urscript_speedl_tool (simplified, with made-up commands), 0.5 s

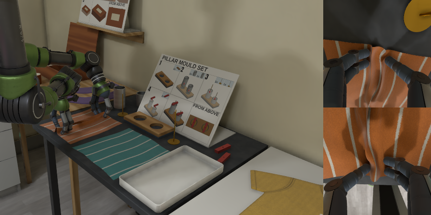R -373 578 1116, 1 100 -1, 80 -2 -60, 24, tips 0 -21 144, 12 20 145, -12 20 145. L -244 577 1285, -1 100 1, 80 2 -60, 28, tips 0 23 145, 12 -22 146, -12 -22 146. Base. Camera 1394, 2 39 92, 100 -5 0

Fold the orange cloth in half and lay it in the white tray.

right: speedl(in_tool([0.000, 0.014, 0.002, 0.00, 0.01, -0.14]), a=5)
right: rq_move(255)
right: set_thumb([0.000, 0.029, -0.008])
right: set_index([0.000, -0.022, -0.006])
right: set_middle([0.000, -0.023, -0.005])
left: speedl(in_tool([0.000, -0.013, 0.002, 0.00, -0.01, -0.13]), a=5)
left: rq_move(255)
left: set_thumb([0.000, -0.035, -0.010])
left: set_index([0.000, 0.029, -0.008])
left: set_middle([0.000, 0.028, -0.007])
set_base([0.000, 0.000, 0.000])
